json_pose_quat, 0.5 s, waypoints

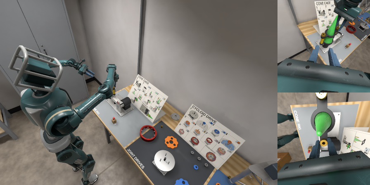R 550 40 242, -2 1 -100, 98 18 -1, 24. L 458 246 302, 57 -58 -58, -72 -70 -1, 32. Base. Camera 34 -837 1088, 52 53 -67, 75 -66 5
{"right": {"position": [0.550, 0.040, 0.242], "rotation": [0.010, -0.641, -0.768, 0.000], "gripper": 0.024}, "left": {"position": [0.458, 0.246, 0.302], "rotation": [0.176, 0.817, -0.346, 0.426], "gripper": 0.032}, "base": [0.000, 0.000, 0.000]}

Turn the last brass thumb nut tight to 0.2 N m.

{"right": {"position": [0.551, 0.040, 0.243], "rotation": [0.007, -0.930, -0.369, 0.006], "gripper": 0.014}}
